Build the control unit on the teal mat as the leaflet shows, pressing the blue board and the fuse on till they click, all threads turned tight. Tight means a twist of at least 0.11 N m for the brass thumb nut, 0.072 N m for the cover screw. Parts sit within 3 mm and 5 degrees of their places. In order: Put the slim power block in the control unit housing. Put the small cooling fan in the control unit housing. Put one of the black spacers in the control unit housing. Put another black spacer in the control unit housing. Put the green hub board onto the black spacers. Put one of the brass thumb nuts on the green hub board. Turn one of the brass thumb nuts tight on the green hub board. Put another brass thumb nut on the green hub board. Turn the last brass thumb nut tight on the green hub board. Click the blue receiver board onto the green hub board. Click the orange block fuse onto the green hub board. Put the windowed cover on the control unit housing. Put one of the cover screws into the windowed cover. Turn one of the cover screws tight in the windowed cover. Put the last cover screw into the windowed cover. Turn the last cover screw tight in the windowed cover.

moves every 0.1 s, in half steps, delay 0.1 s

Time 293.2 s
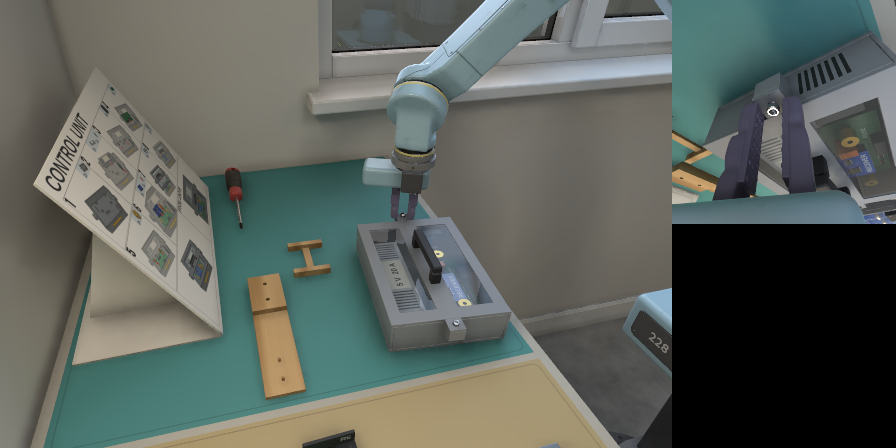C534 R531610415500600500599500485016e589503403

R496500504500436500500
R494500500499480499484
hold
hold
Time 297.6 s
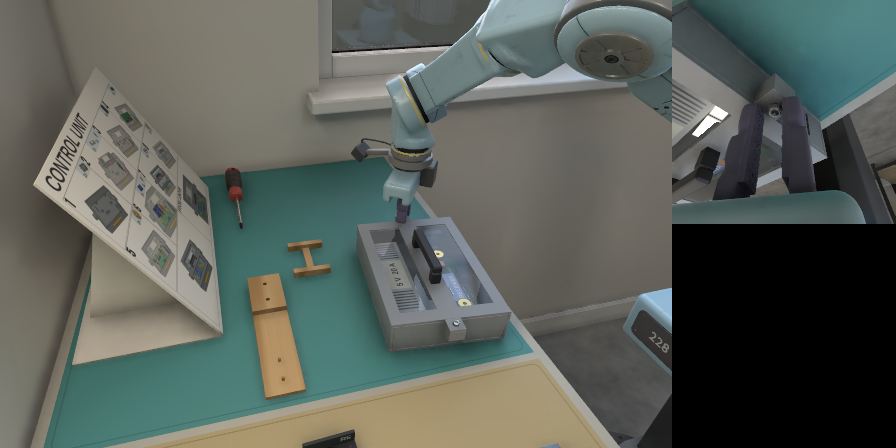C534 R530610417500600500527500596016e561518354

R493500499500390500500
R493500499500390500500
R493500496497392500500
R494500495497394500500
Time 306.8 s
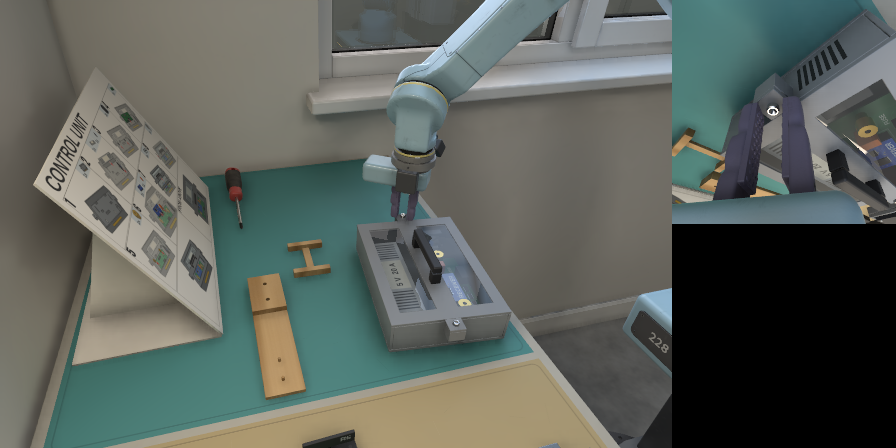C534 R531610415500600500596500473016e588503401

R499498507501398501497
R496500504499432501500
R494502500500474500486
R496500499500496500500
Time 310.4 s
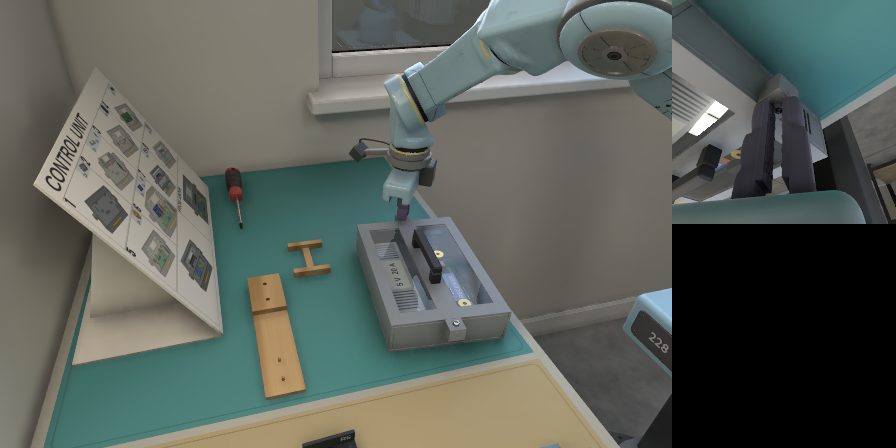C534 R530609417500600500545500589007e561517354

R501504499500532500500
hold
hold
R504504501501500499510
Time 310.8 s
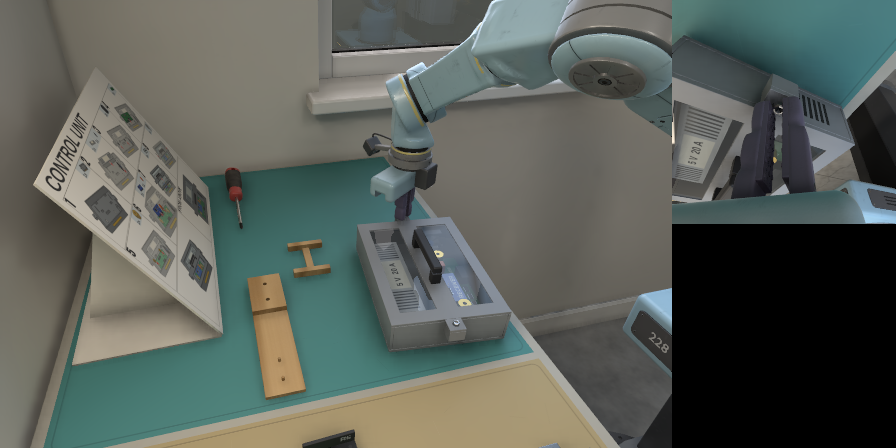C534 R530609417500600500565501576007e559521350

R504504504501492499509
R502504504500454500500
R498500506499412501500
R495500503500394500500
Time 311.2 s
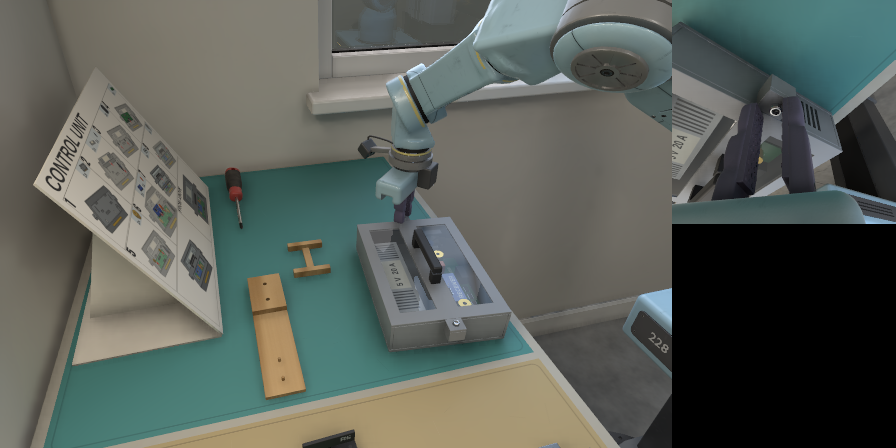C534 R530610417500600500547500589016e560520352

R492500500500390500500
R493500499500392500500
R493500499500390500500
R493500496500390500500
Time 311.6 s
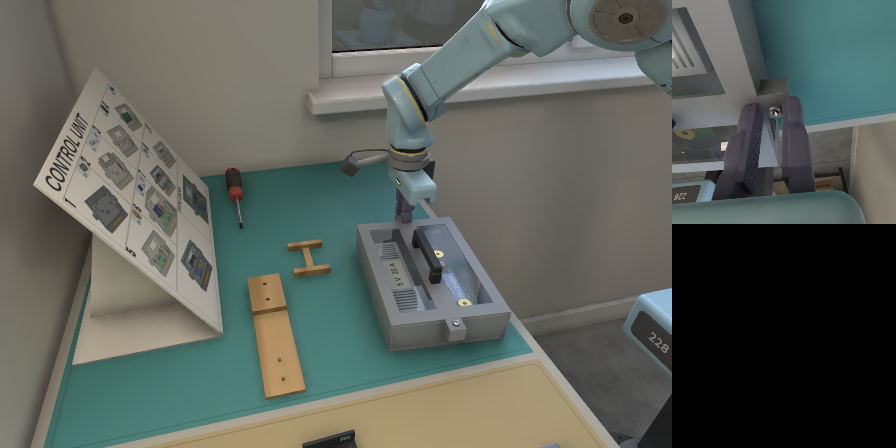C534 R529610417500600500466500594016e565513361

R496500496499392499500
R497500495497392500500
R495500493499392501500
R498500493500392500500
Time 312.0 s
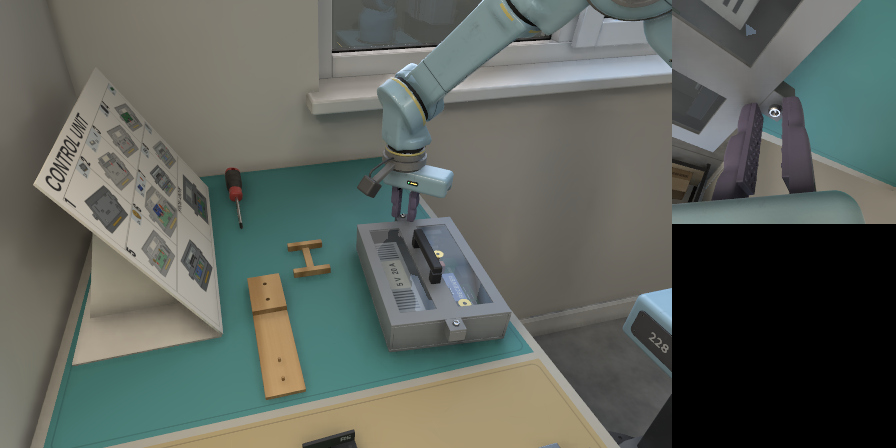C534 R528610416500600500408500540016e569508369

R500498492500390500500
R501500493500392500500
R502500494500392500500
R504500496499392501500
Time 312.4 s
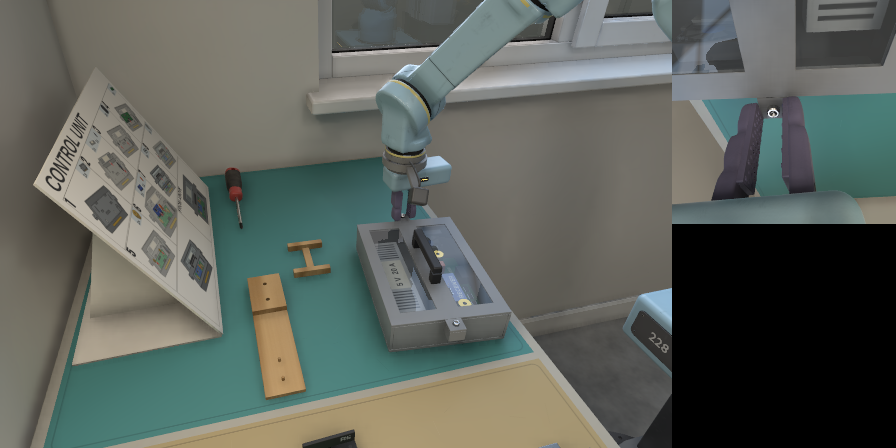C534 R528610415500600500409500459016e574504377

R504500496499390501500
R505498497500392500500
R507498495500392500500
R507500498499392501500
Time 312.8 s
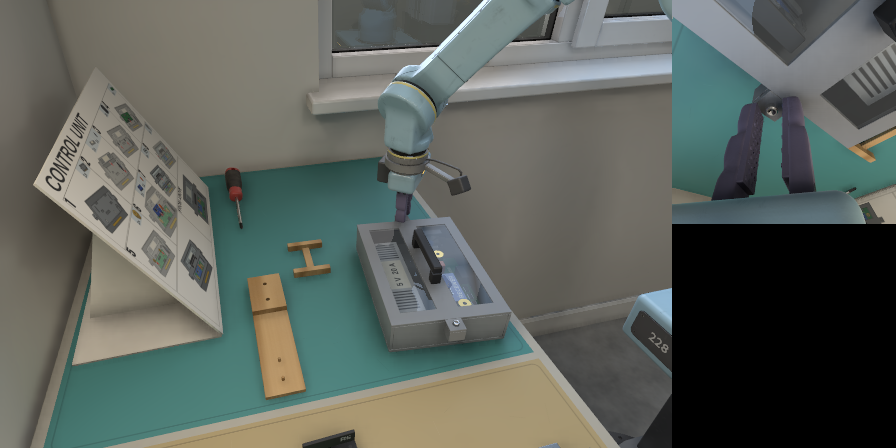C534 R529610414500600500468500405016e579503384

R507500501499394501500
R507500501501392501500
R507500504501390501500
R504500504500392500500
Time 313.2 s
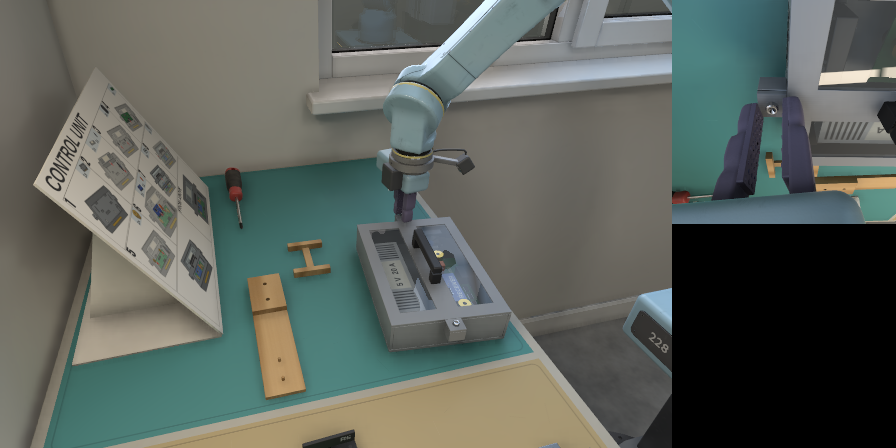C534 R530610414500600501547501412016e584502392

R505500507499390501500
R503500505499392501500
R503500505500394500500
R500500506500392500500
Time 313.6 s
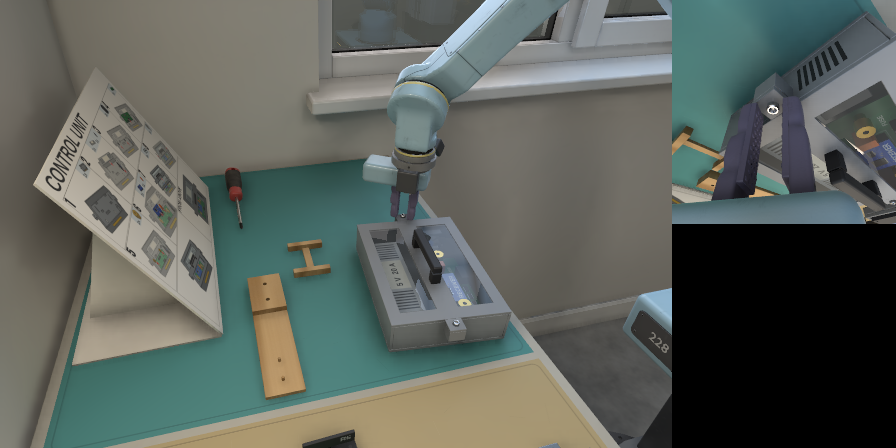C534 R531610415500600500597500475016e588503401

R499500507499398501496
R496500504499436501500
R494500500500478500484
hold
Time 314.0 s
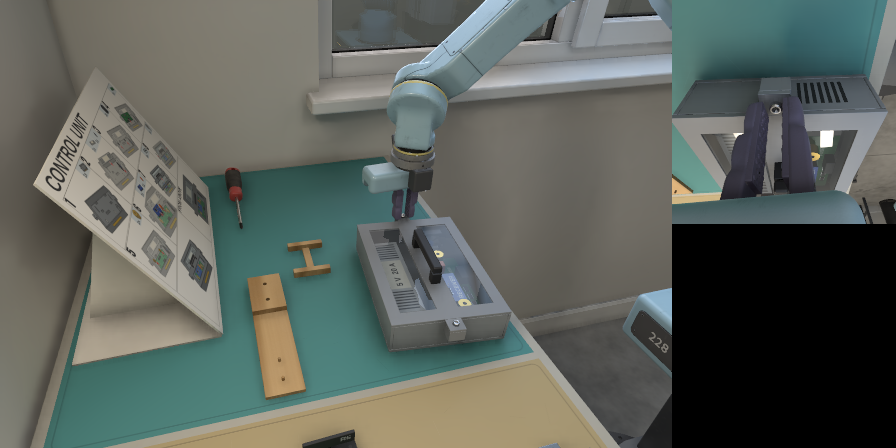C534 R531610416500600500594500533010e591505407

R499500499
hold
hold
hold
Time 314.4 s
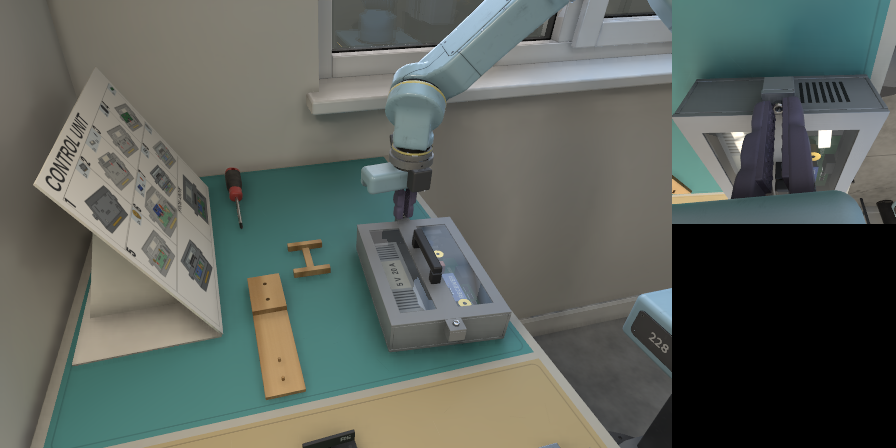C534 R530610416500600500594500533007e591505407

R500500500500508500500
R500500497500546500500
R501502496500588500500
R501502496500612500500
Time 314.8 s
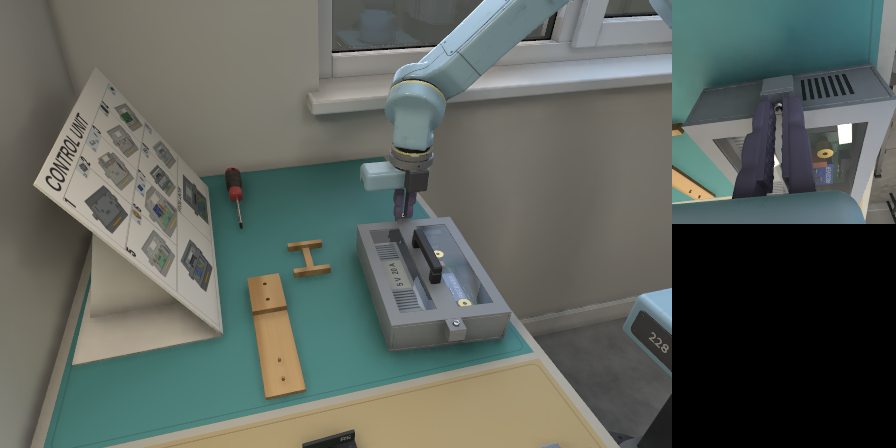C534 R530610416500600500600500510006e590505406

R500502494500616500500e484492467
R500502494500616497500
R498502496500616497500
R498502496500620497500
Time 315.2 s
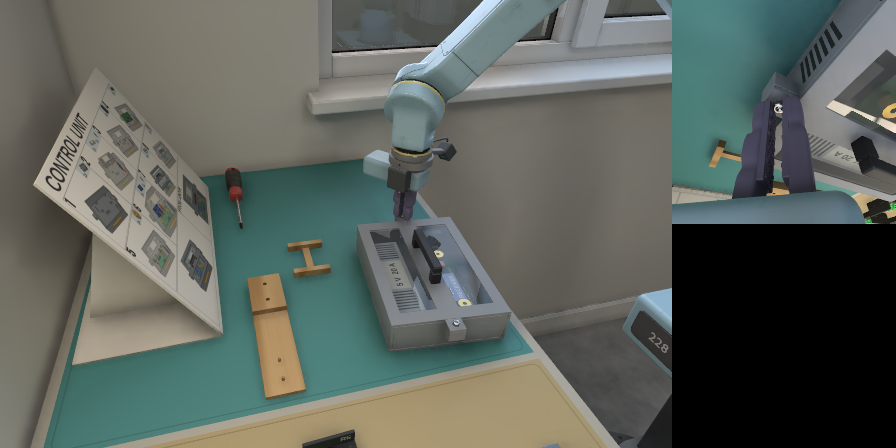C534 R530610415500600500579500439006e587503399

R497502497501618499500
R497502497501618499500
R497502497499618499500
R497502497499618499500
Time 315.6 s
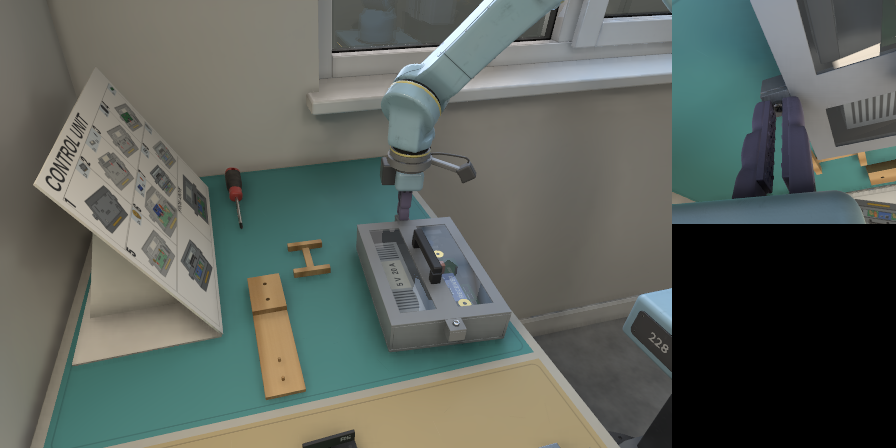C534 R529610415500600501491500400007e582502390

R497502500499616499500
R497502500499618499500
R497502500500616497500
R499502501500620497500
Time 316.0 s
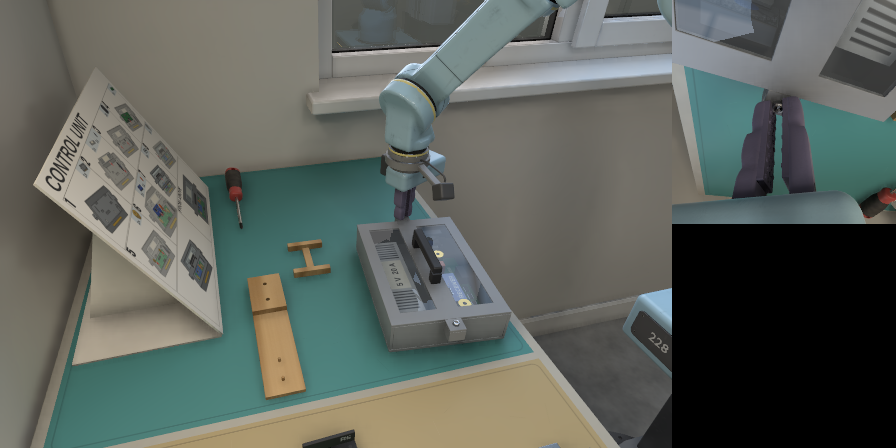C534 R529610415500600500418500443006e577503381

R499502501499620499500
R500502500500616500500
R500502500500616500500
R501502501500616500500
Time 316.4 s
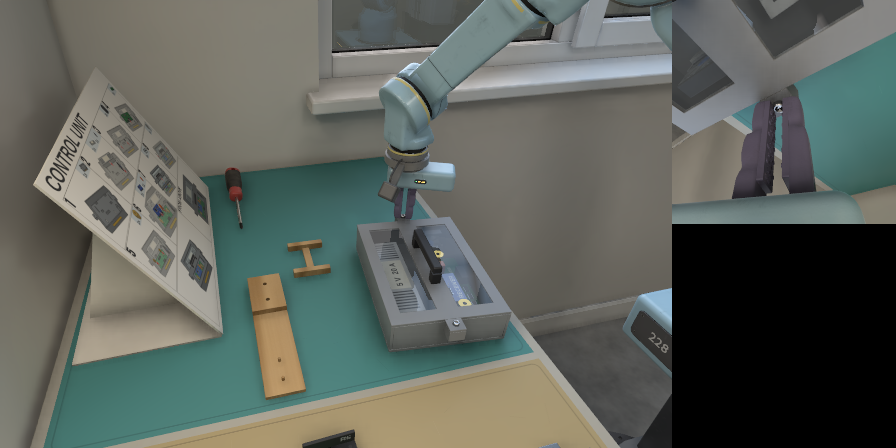C534 R529610416500600501404500529007e572506372

R501504501499616499500
R501504501499618499500
R503504500500618500500
R503504500500616500500
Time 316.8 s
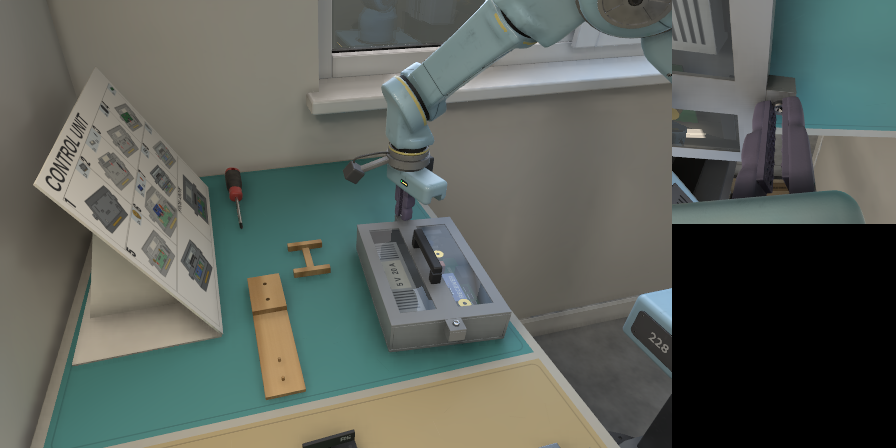C534 R529610417500600500462500593006e567510363

R503504500500616500500
R504504498501616499500e475534462
R504504498501612499500
R503504500500572500500
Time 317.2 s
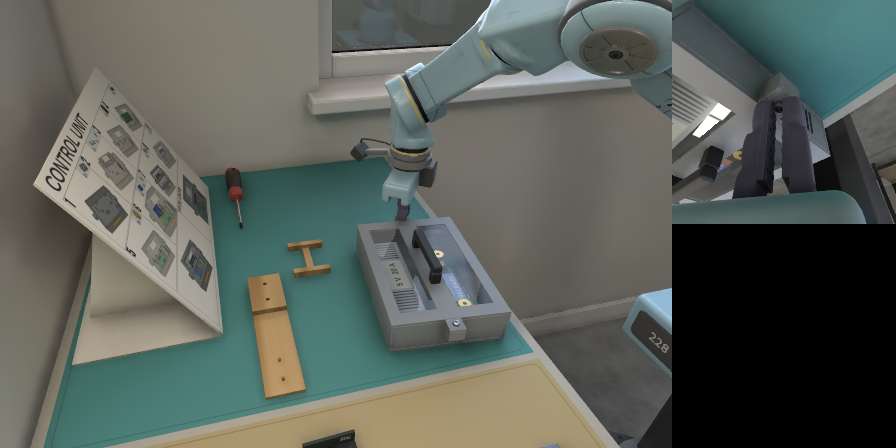C534 R530610416500600500547500588006e561517354

R501502499500528500500
hold
hold
R503502503500498500510
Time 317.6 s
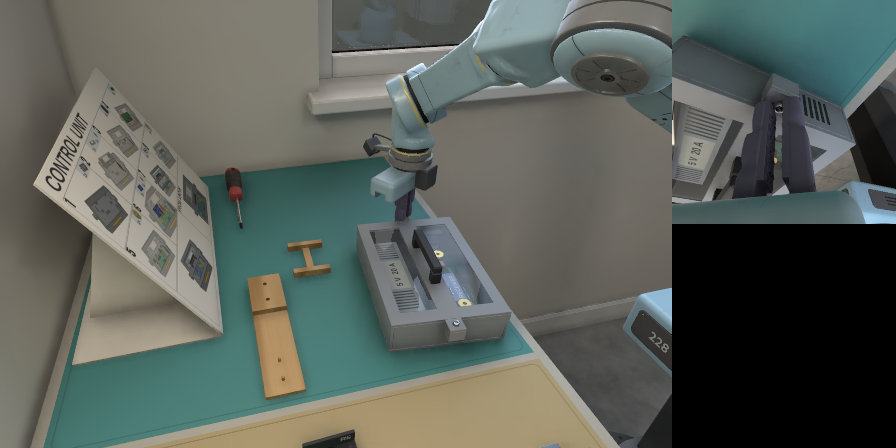C534 R530610416500600500566500575006e559520350

R506502505500492500509
R502502507500454500500
R496502504499412499500
R495500503499394499500
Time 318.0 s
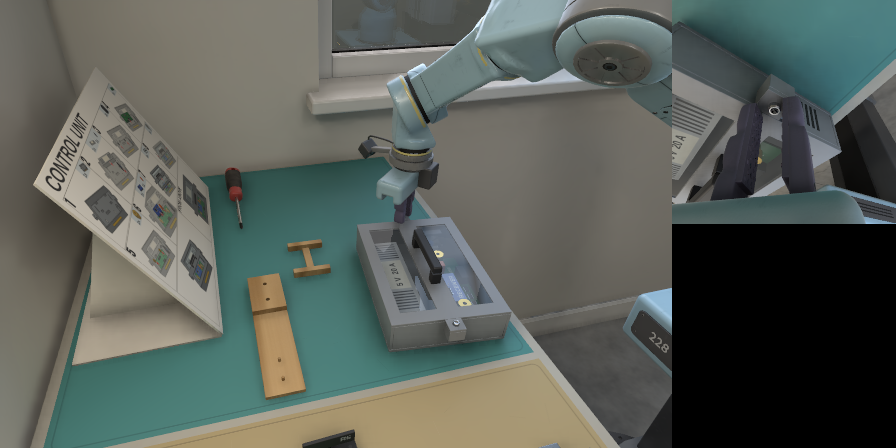C534 R530610417500600500546500589017e560519353

R493500502499390501500
R493500499499390501500
R491500498500390500500
R493500496500392500500
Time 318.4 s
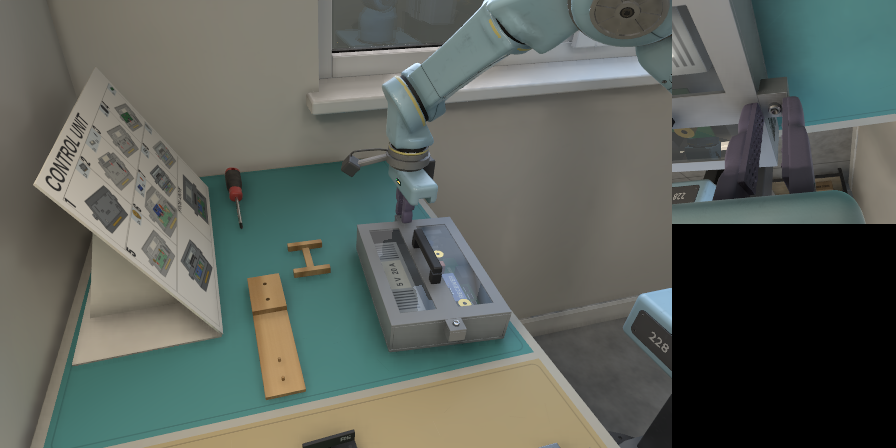C534 R529610417500600500466500594016e565512362

R494500495500392500500
R497500495500392500500
R495500493499390501500
R498500496499392501500
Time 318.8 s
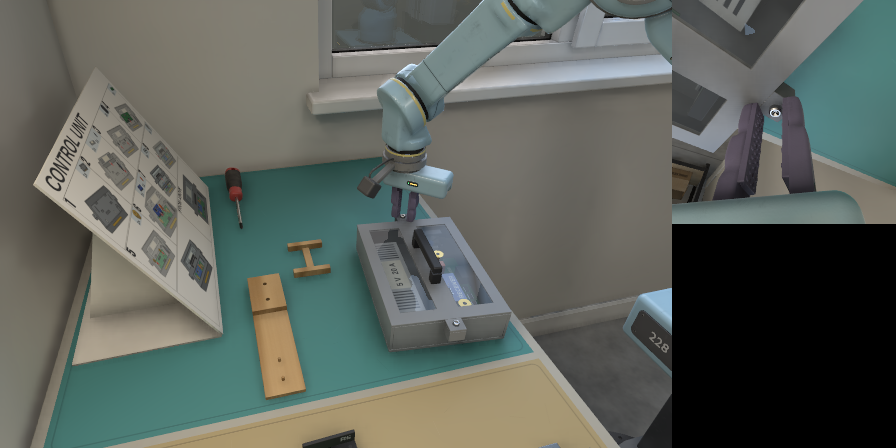C534 R528610416500600500413500549016e570507369

R500500494500392500500
R501500493500392500500
R501498493500390500500
R505500494500392500500
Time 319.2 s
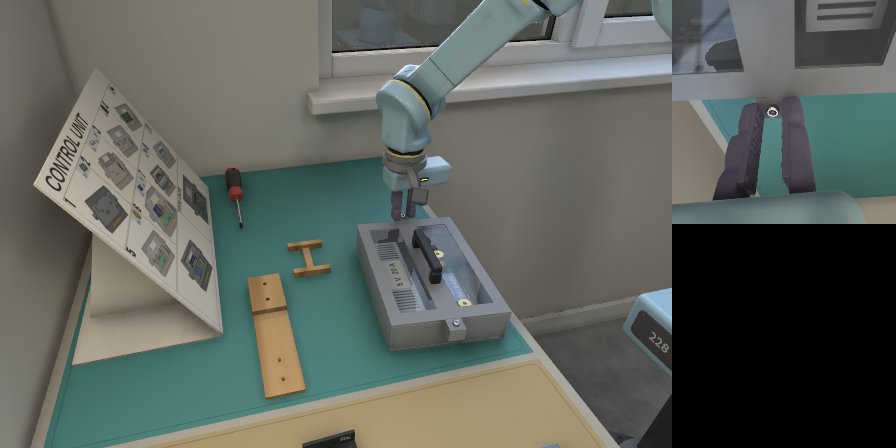C534 R528610415500600500409500459016e574504377

R505500494500392500500
R505500497500392500500
R505498497500392500500
R507500498499392501500
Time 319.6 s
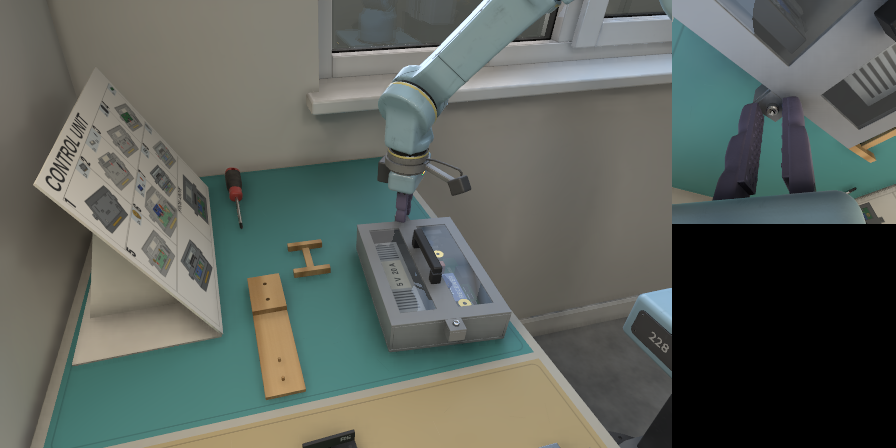C534 R529610414500600500468500405016e579502385

R507500501499392501500
R509500502500392500500
R507500501500392500500
R504500504499390501500
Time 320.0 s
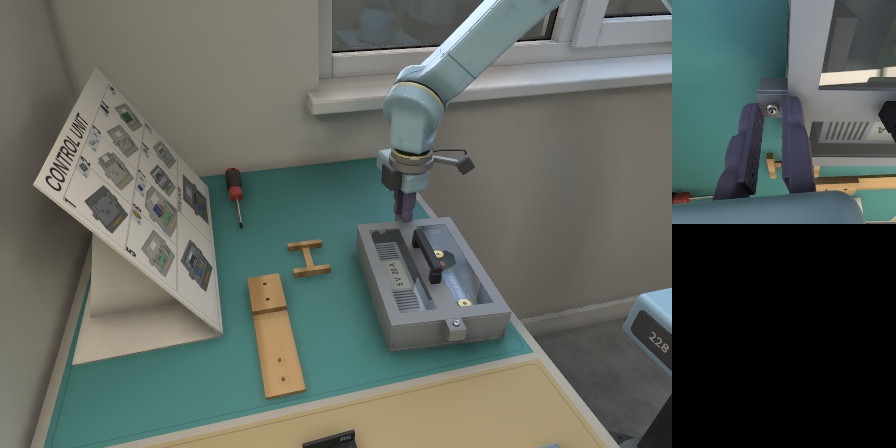C534 R530610414500600500548500412016e584502393

R505500507499392501500
R503500505500392503500
R503500505500390503500
R500500508500392500500
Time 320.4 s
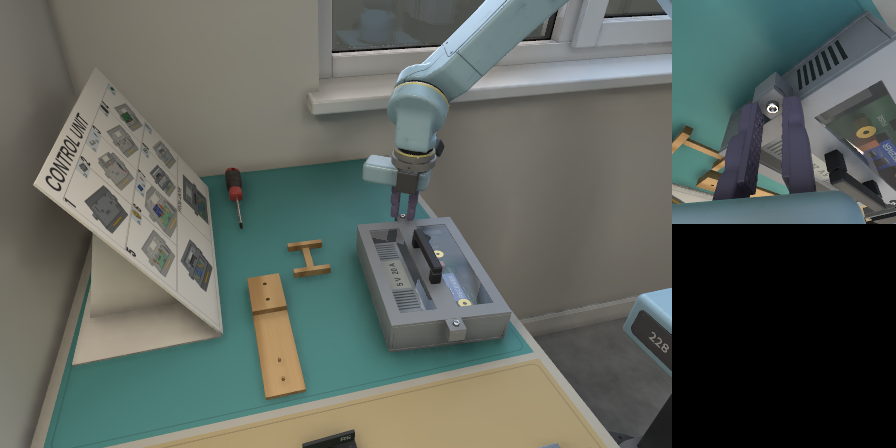C534 R531610415499600500597501475016e588503401

R499500507500400500497
R495500503500438500500
R494500500500478500487
hold
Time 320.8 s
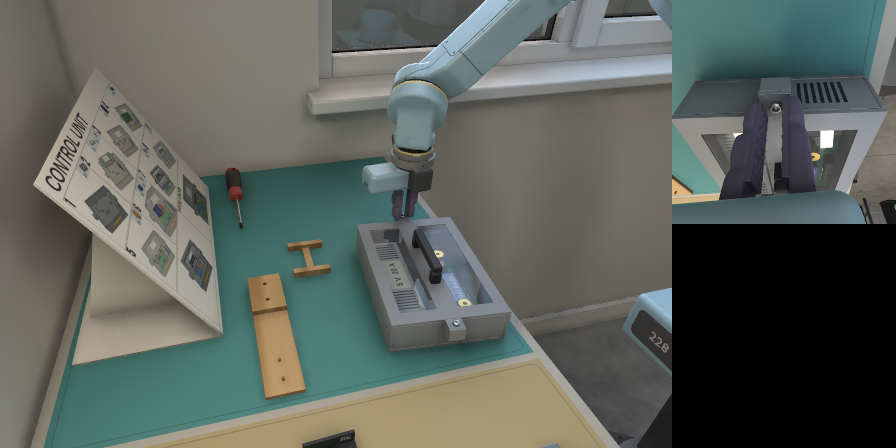C534 R531610416500600500595500532013e591505408

R499500499
hold
hold
hold
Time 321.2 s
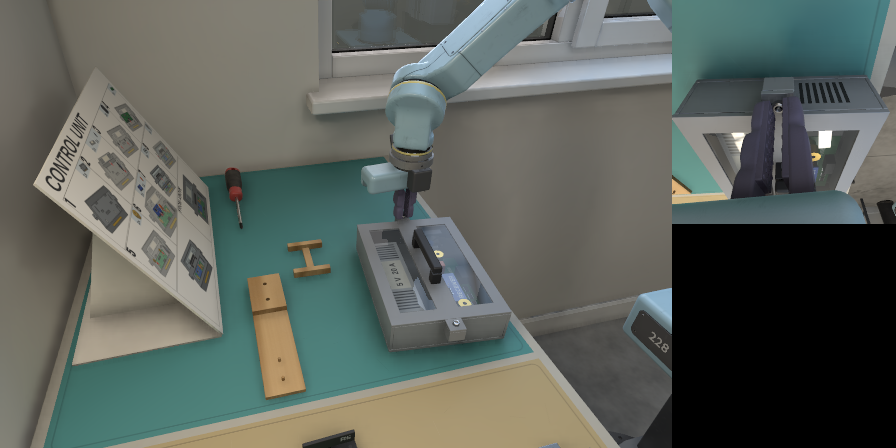C534 R530610416500600500594500533007e591505408

R500500497500506500500
R500500497500544500500
R501500496499584499500
R500500494500602500500
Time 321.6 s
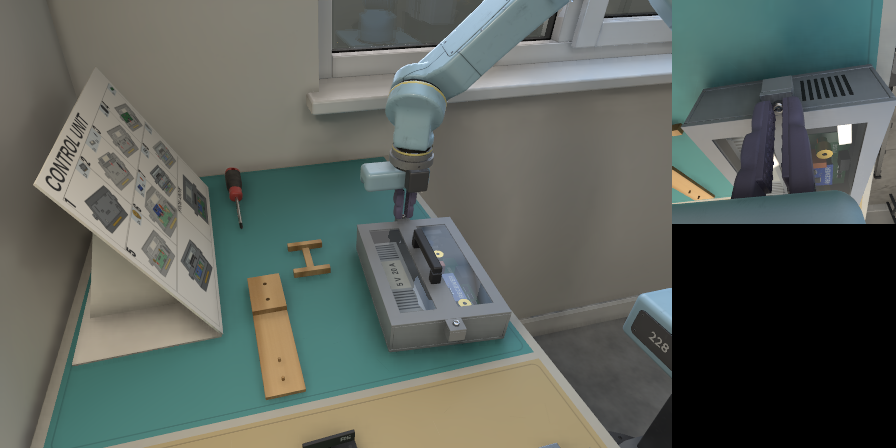C534 R530610416500600500598500520007e590505406

R500500494500606500500
R498502496500606500500
R498502496499606499500
R498502496500606497500
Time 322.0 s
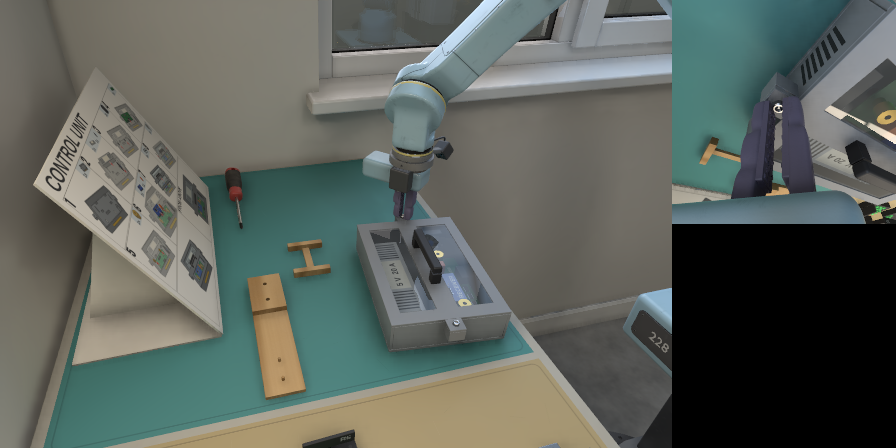C534 R530610415499600500577501437007e587503399

R498502496500604497500
R497502497500606497500
R497502497500606500500
R497502497500606500500
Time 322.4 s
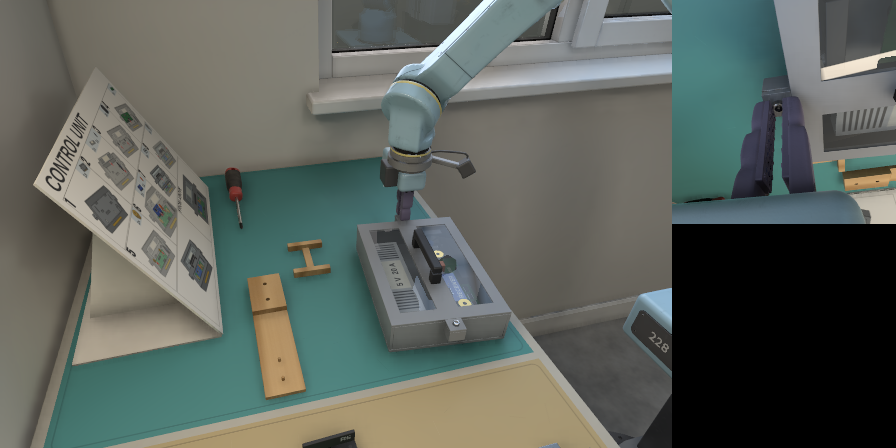C534 R530610415500600500509500400007e583502391

R497502497500604497500
R496502499500604497500
R497502500499602499500
R497502500500586500500e487506478
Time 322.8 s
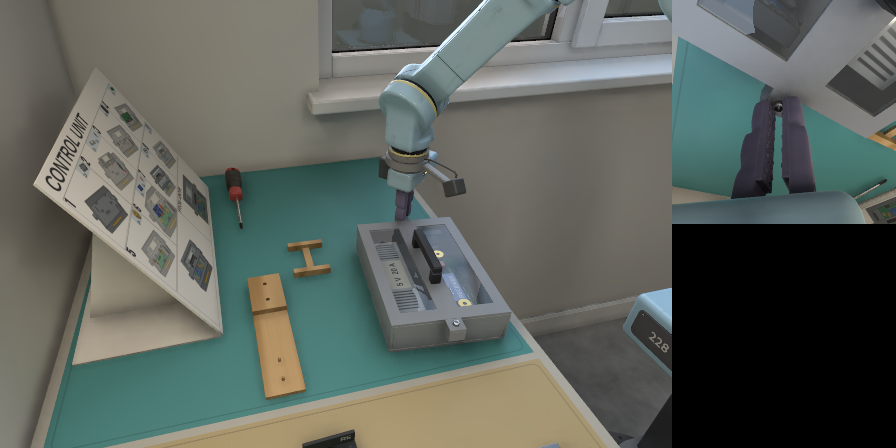C534 R529610415500600501436500424007e578502383

R499502499500566500500
R499502499499556499500
R499502499499554499500
R499502499500554500500
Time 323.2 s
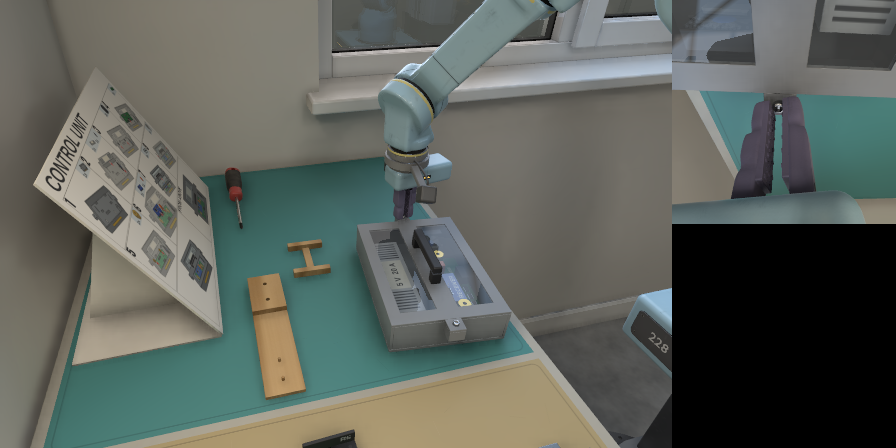C534 R529610416500600500407500464007e576504379

R499502499500556500500
R500502500500556500500
R499502501500552500500
R500502500499532499500
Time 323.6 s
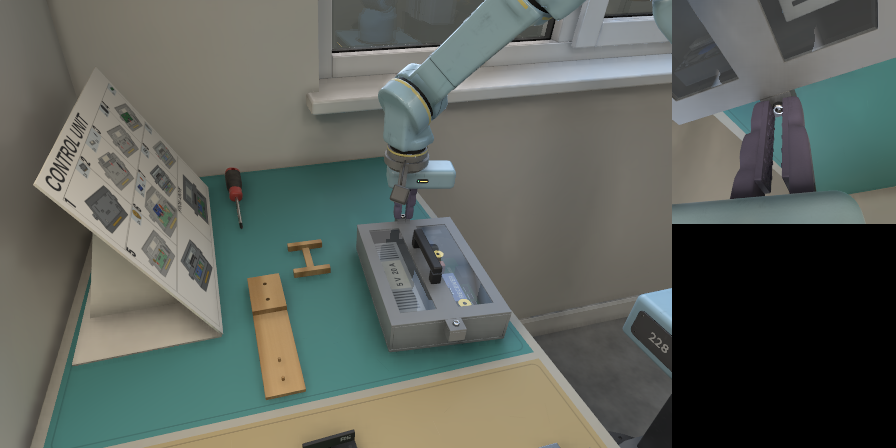C534 R529610416500600501400500505007e573505374

R500502500
R500502500499502501500
hold
hold
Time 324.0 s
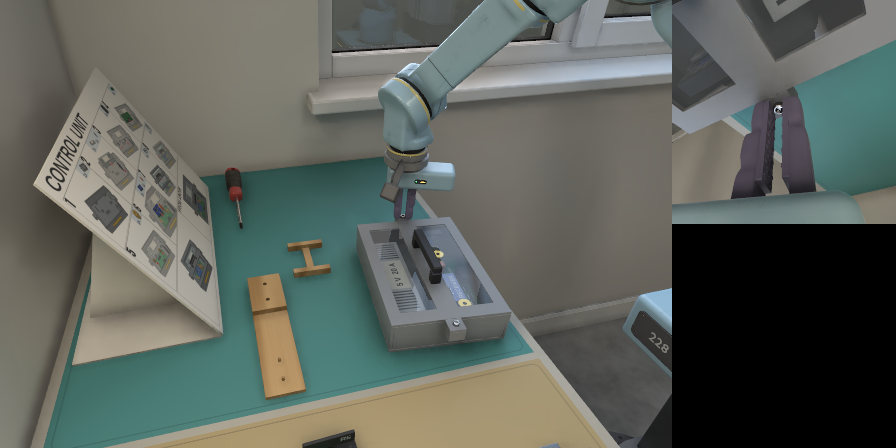C534 R529610416500600500401500515007e572505373

R500502500500520500500
R499502501500536500500
R500502500500528500500
hold
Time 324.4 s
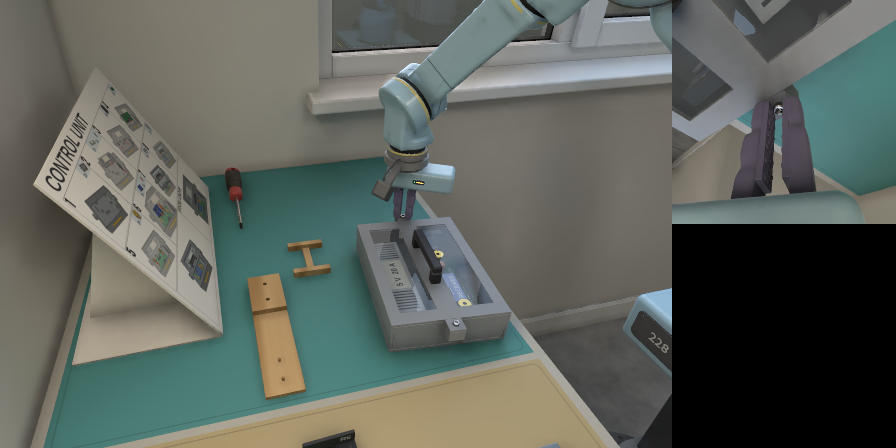C534 R528610416500600500405500530007e572506372

hold
R501502501501532499500
R500502503501558499500
R501502501500544500500
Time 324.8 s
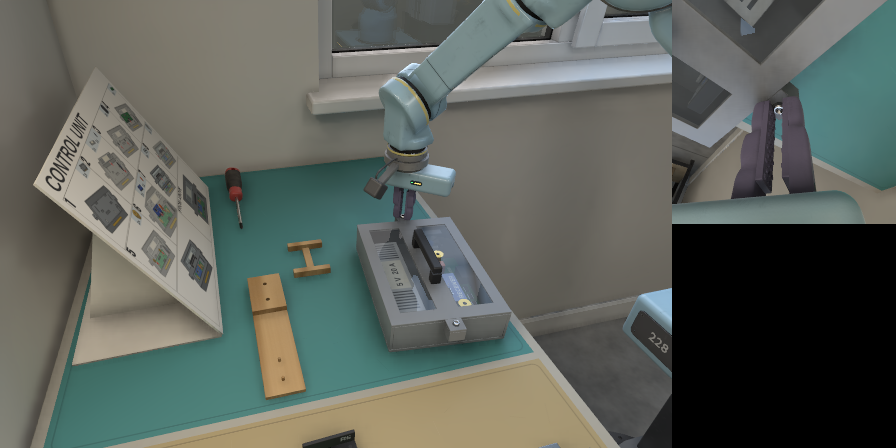C534 R529610416500600500411500547007e571506370

hold
R501502501500504500500
hold
R501502501500502500510
R501502501500502500509
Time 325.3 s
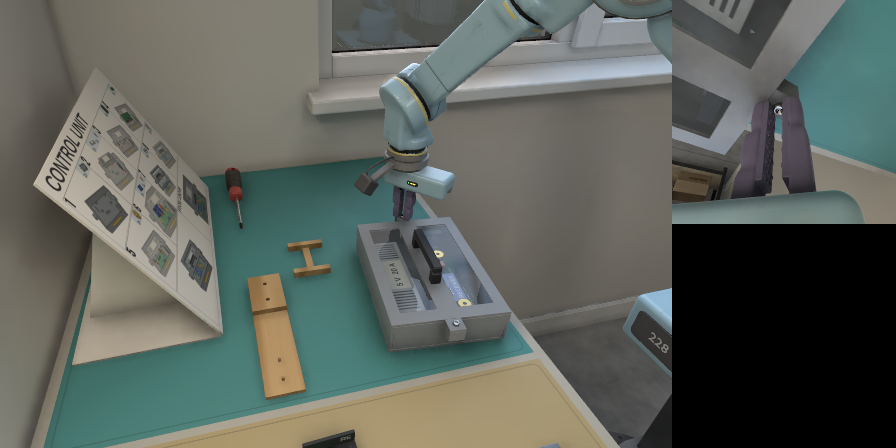C534 R528610416500600500418500557007e570507368

hold
hold
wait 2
R499500501
R497496503
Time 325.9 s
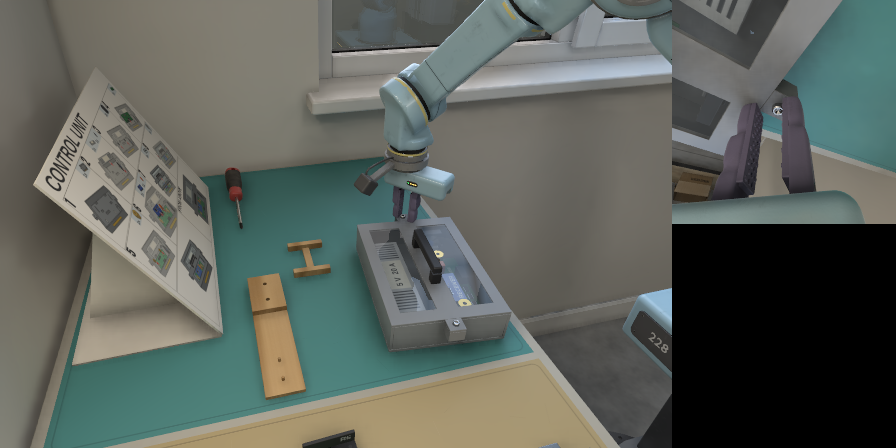C534 R528610416500600500419499558016e570507368

R499478501
R503454497500498500522
R513432482
R526422467500500500540
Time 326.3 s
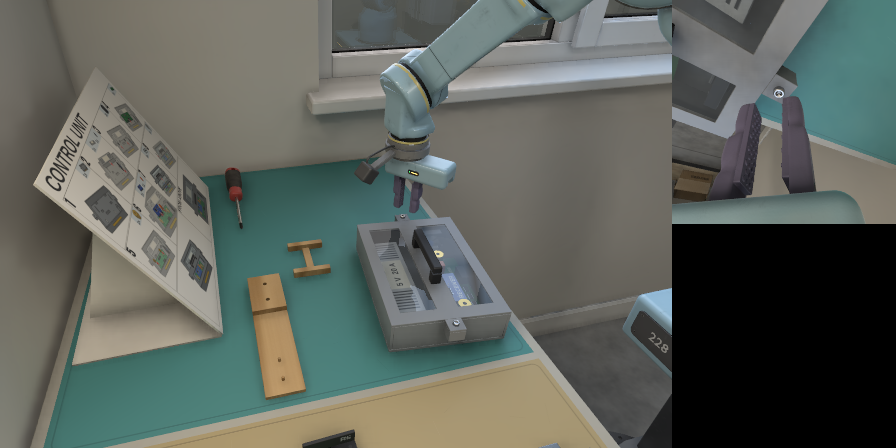C534 R529603416500600500418500558022e572505367

R533422460500500500534
R533430460499500499532
R526446467
R520462478
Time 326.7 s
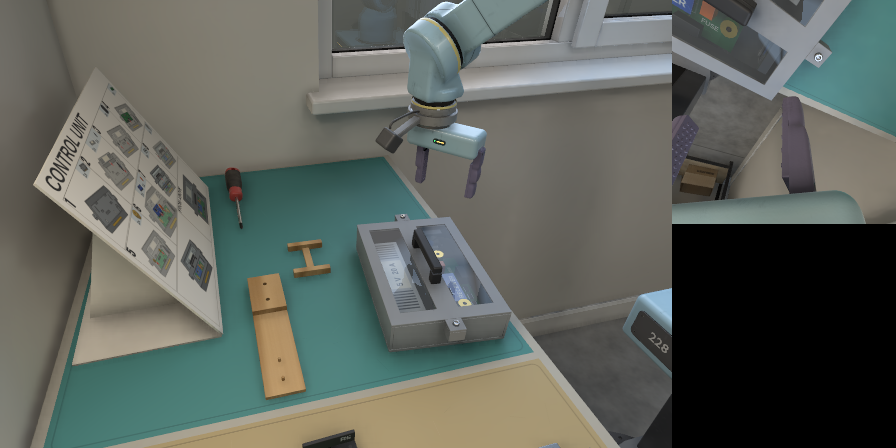C534 R536587407500600499418500558072e583493360

R511480488
hold
hold
hold
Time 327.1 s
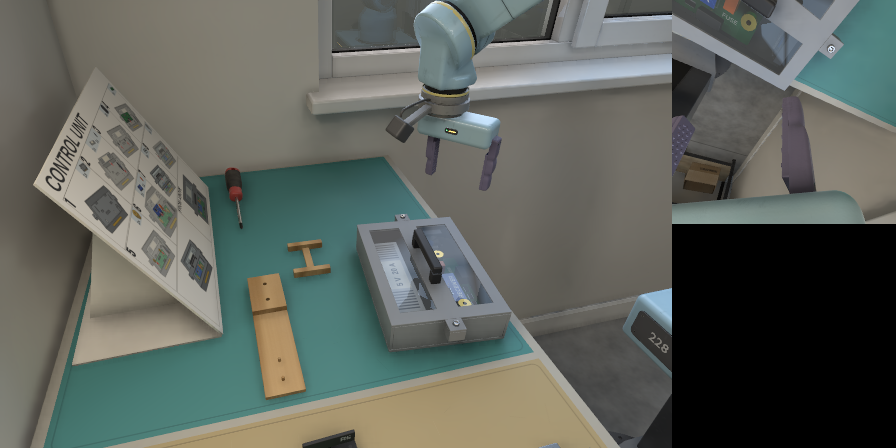C534 R538583405500600499418500558072e588490358

hold
hold
hold
hold
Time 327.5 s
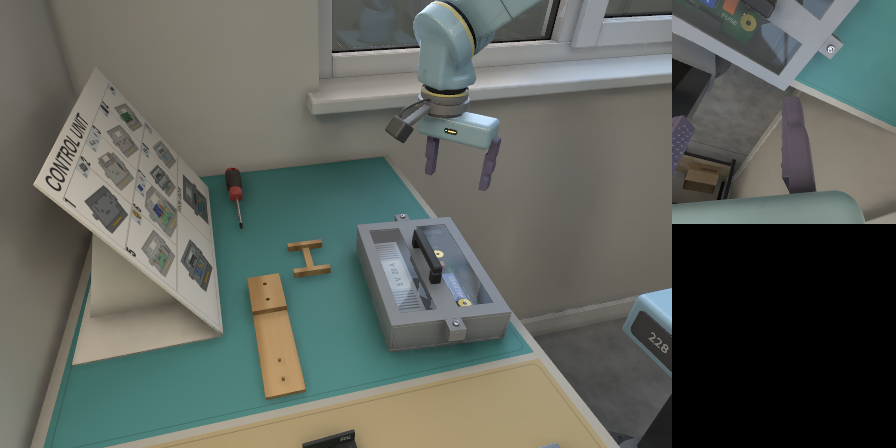C534 R538584405500600499418500558072e588490358

hold
hold
hold
hold
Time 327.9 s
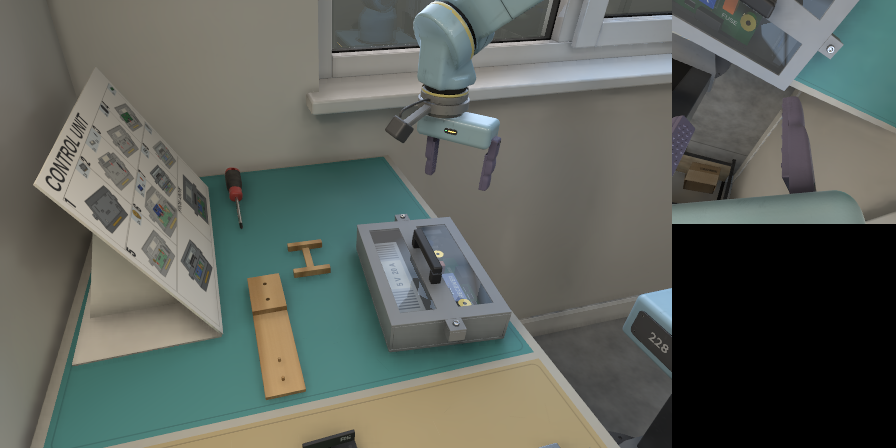C534 R538584405500600499418500558072e588490358

done
